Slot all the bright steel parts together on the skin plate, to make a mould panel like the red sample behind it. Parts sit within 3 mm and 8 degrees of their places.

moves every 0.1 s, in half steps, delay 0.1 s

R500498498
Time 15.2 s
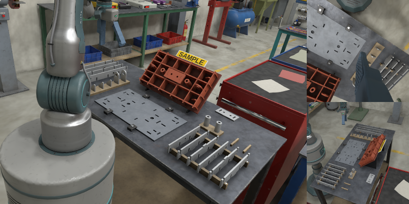C529 R453598534500600500412500547090e446500446

B502504500
B507515500
B514528500
B520540500
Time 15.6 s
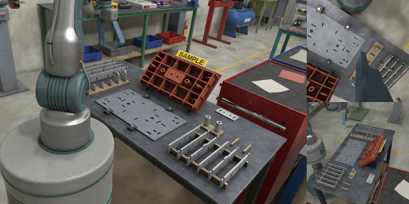C529 R450598539499600500412499547090e442500451

R494500502 B525548500
B526552499
B525550499
B522543500
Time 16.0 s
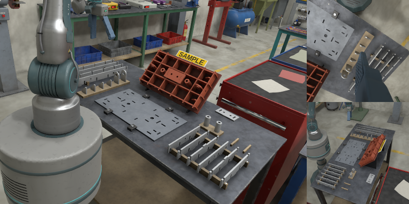C529 R436598559500600500412500548090e429500470

B517533500
B510520500
hold
hold
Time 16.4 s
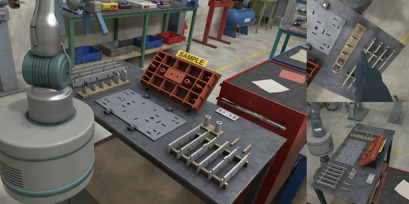C529 R430598567500600500412500548090e423500478

hold
hold
hold
hold
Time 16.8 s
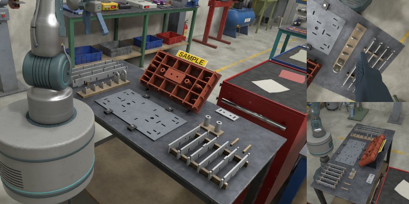C529 R430598567500600500412500548090e423500479

hold
R510522506500484500492
R523550517500466500479
R533576527500450500500
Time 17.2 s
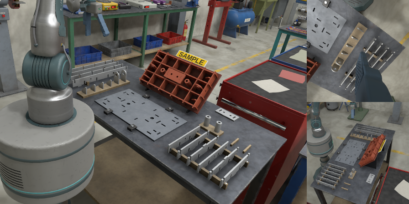C529 R432603569500600500407500537080e424501483

R537588528500442500475
R539594528502438500500
R539594530502436500486
R542594532502436500500
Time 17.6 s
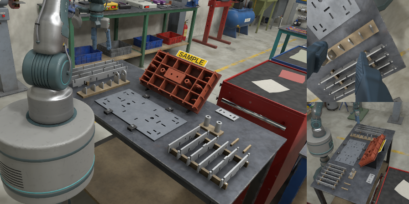C529 R440623576500600499400499493043e428507497

R542594532502436500486
R542594532502436500500
R539594530502438500488
R537594530502440500500
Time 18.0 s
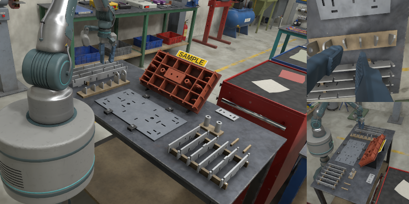C529 R449643583499600499414499449019e434517513

R533590527502446498500
R523576517502464498500
R510558506502484500500
R504530500
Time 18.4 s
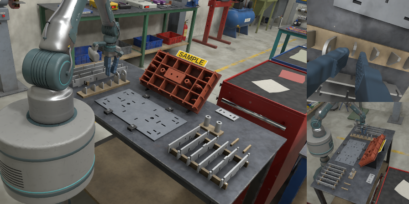C529 R454660588499600499432499427018e438528524

hold
R500498498
hold
hold
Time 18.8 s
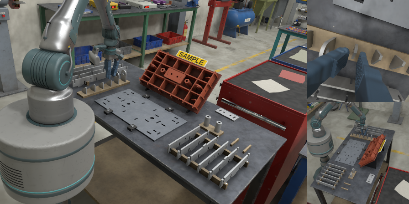C529 R454662588499600500431499427018e438528524

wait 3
R500496496
R500494496
hold
hold
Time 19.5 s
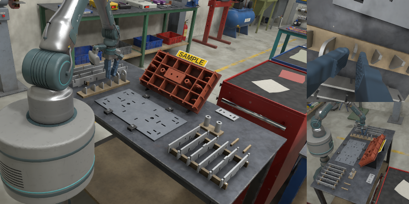C529 R454661587499600500431499427018e438528524

hold
R502510500
R502524500502498498500
R502538500
R500544500
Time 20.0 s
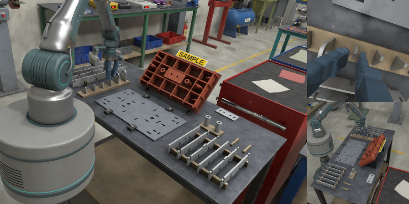C529 R454665588500600500432500427018e439531526

R502542500
R502532500
R502516498
hold
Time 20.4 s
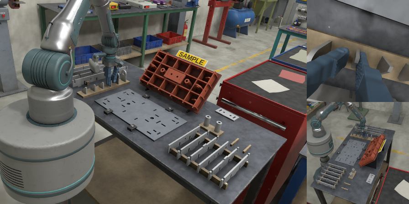C529 R454674589500600500432500427018e440535530

hold
R500496498500500500482
hold
hold
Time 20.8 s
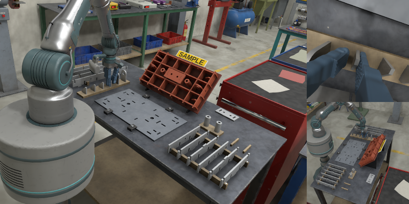C529 R454674588500600500432501427007e440535530

hold
hold
hold
R500480496
R500460496
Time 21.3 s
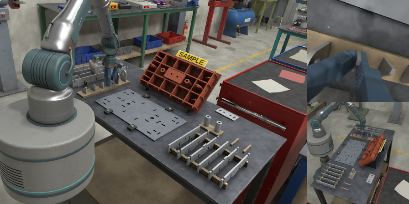C529 R455673589500600500432501427005e440535530

R504434494
R512418491
R537426470
R562450447
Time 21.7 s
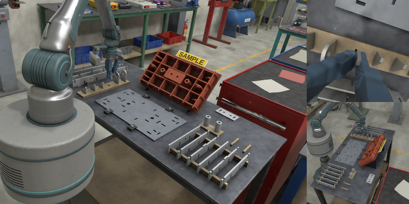C529 R458658586501600501432501426005e440526521

R579476432
R585490428
R585496426
R585496426
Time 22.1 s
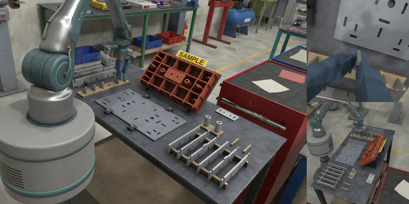C529 R475655571500600501432500427005e448521512

R585498426
R585498426
R585498426
R585498426
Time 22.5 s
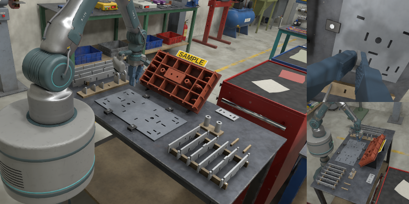C529 R493655556500600501432501427005e457519505

R585498426
R585498428
R585498428
R585498426
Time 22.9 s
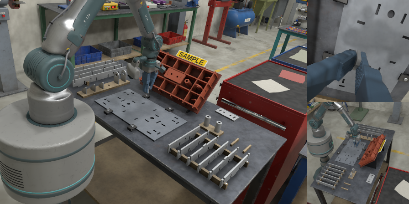C529 R511656541500600501432501427005e467519497

R585498426
R583498426
R583498428
R583500430
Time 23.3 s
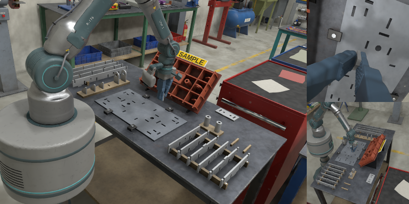C529 R529656525500600501432501427005e476521489

R577514434
R565530443
R540550464
R517562485
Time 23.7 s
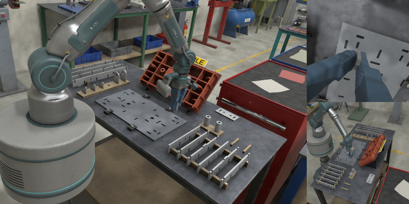C529 R543662513499600501432500427005e486527485

R502554496
R498534498
R496512498
R496502500
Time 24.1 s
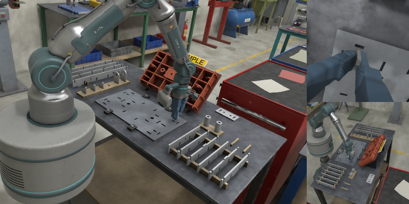C529 R543671513500600500432501427005e490532487

hold
hold
hold
R498496498
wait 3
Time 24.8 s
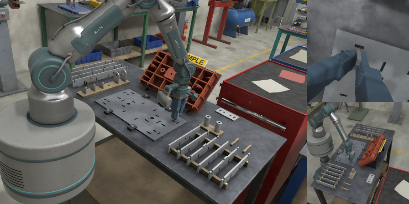C529 R543671513500600501432501427005e490532487

hold
R496498500
R496498502
hold
R496496500
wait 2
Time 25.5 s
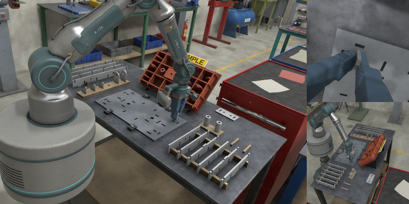C529 R543671513500600501432501427005e490532487

R498500498500502500500
R496502498498502500500
R496504498
R498504500
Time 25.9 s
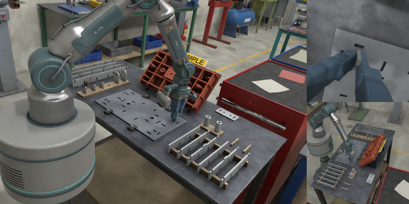C529 R543672513500600500431500427005e490532487

R498504498
R498504498
R498506498
R498506500
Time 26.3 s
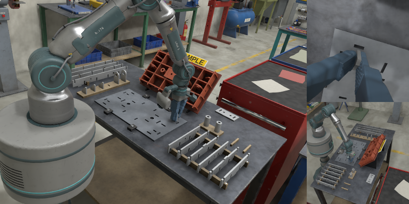C529 R543674513500600500431500427005e491534488

R496508500
R496508500
hold
R498502498
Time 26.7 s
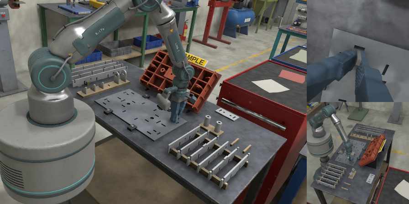C529 R543675513500600500432500427005e492534488

hold
hold
R498502498500500500510
R498502498500500500509
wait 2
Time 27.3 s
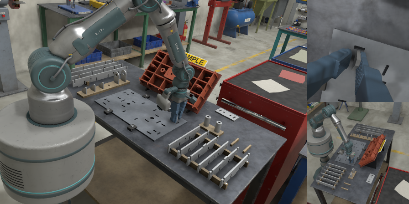C529 R543676513500600500432500427015e492535488

hold
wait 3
R494490496
R492480494
R494458496
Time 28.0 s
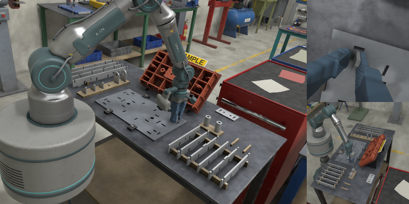C529 R543675513500600500432500427015e491533487

R496434498
R498410500
R494394502
R477394513
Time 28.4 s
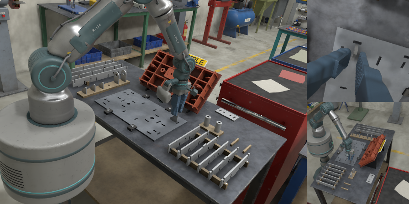C529 R542660513500600500432500427015e483524483

R453408528
R428438545
R413468558
R405488562
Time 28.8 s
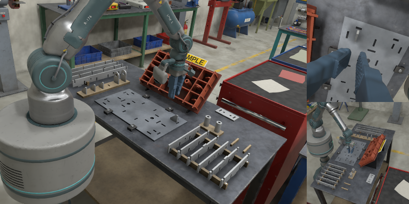C529 R531643520500600500431500427015e470515484

R403496563
R401498563
R401498563
R401498563
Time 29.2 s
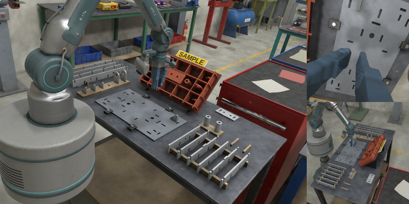C529 R511643533501600499431500427015e459511489

R401498563
R401498565
R403498565
R403500563
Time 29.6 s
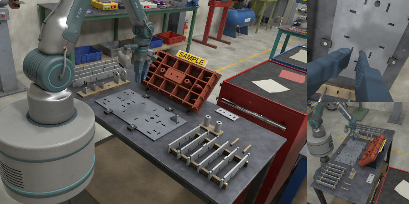C529 R491643547501600499431500427015e450510495

R403500563
R403500565
R403498565
R403498565
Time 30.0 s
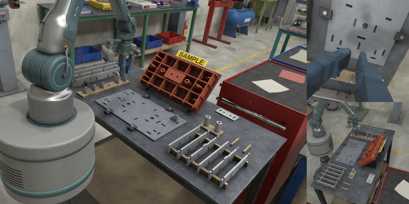C529 R471643560501600499431500427015e441511501

R403502563
R409518558502498502500
R420534552502498502503
R442558539
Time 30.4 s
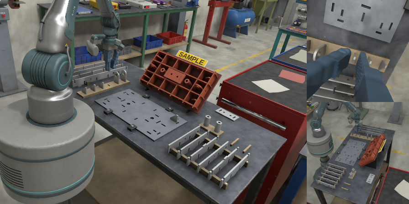C529 R451645573501600499432500427015e434515509

R465574522
R484574509
R496562502
R500536498
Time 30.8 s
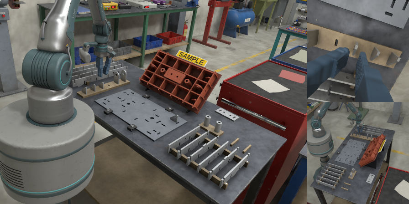C529 R444660578500600499432500427018e433523520

hold
R502498496502500500500
hold
hold
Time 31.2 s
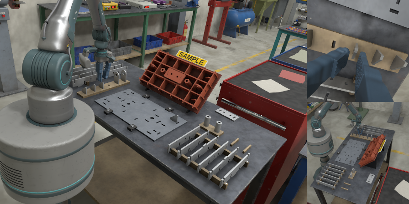C529 R444663578500600500432500427018e433524520

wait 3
R502498498
hold
R502498496
hold
hold
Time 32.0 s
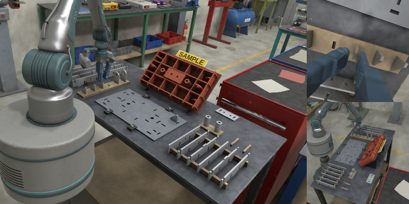C529 R445663578500600500432500427018e434524520

R500508500500502500500
R500520500
R500534500
R502540498
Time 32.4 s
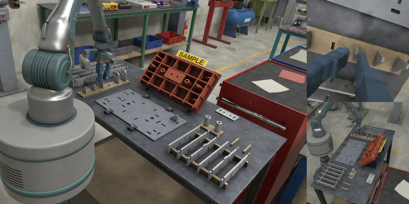C529 R445666578500600500431500427018e434526523

R502536498
R502526500
R502512498
hold
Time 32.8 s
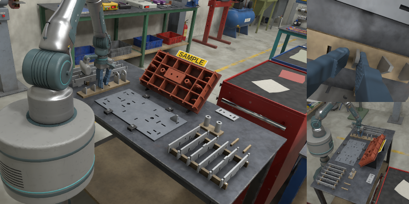C529 R445674579500600500431500427018e435530527

hold
R500498498500500500482
hold
hold
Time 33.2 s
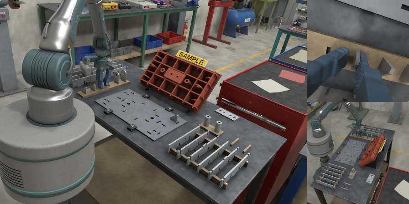C529 R445674578500600500431500427018e435530527

hold
hold
hold
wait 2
R500480498
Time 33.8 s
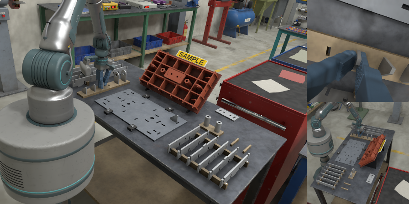C529 R445674579500600500431500427005e435530527

R500460496
R502434494
R505416488
R514412465
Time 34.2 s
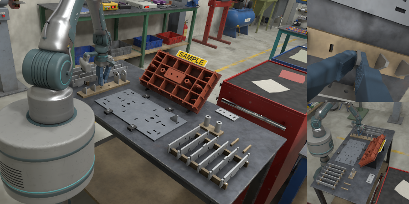C529 R445664578500600500431500427005e434523519

R525424439
R536452414
R542476402
R541492396
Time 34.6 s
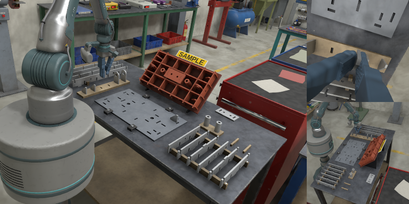C529 R451651564500600501432500427005e436512505

R541496396
R545498396
R547498396
R553500399
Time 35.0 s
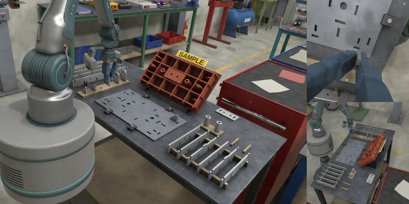C529 R460651543500600501431500427005e440507493

R558500403
R564498407
R570498411
R576498416
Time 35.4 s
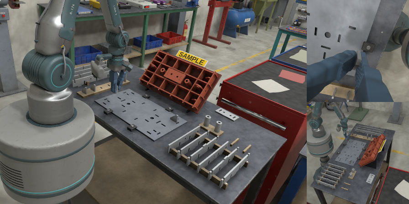C529 R472651523499600501431500427005e445504483

R581498422
R587498428
R591500434
R595500438
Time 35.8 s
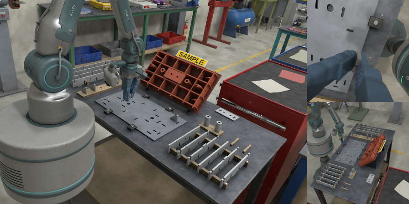C529 R490651507499600501431500427005e454505476

R597500441
R594504444
R590514446
R574536455
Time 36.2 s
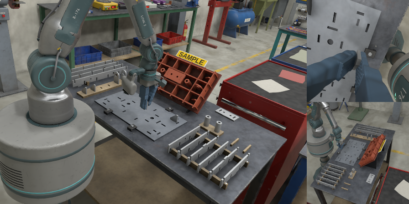C529 R510652495499600501431500427005e465509472

R556558465
R533570480
R514570491
R502554498
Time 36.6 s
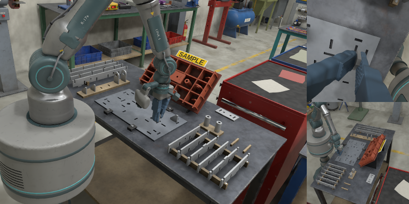C529 R520664488499600500431500427005e479518474

R498534500
R498514500500500500500
hold
hold
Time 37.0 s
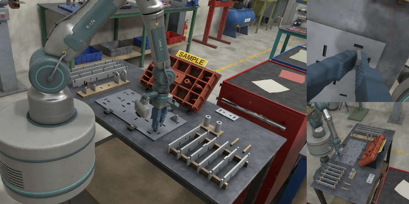C529 R520671488500600500431500427005e483521475

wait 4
R494498500
hold
hold
hold
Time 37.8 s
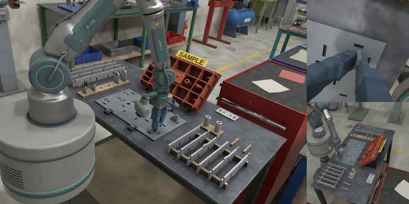C529 R520671489500600500431500427005e483521475

R498500500
R498502502
R498504502
R498504500
R498504498
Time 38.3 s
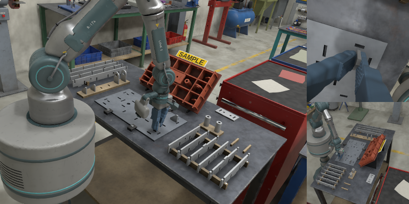C529 R520672489500600500431500427005e484522476

R498504498
R498504500
R498506500
R498508500
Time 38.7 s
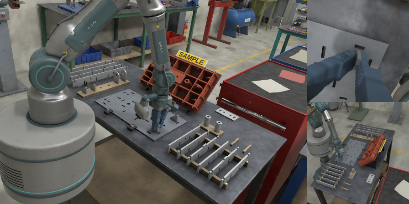C529 R520674489500600500431500427005e485523476

R498508500
R498504500
hold
hold
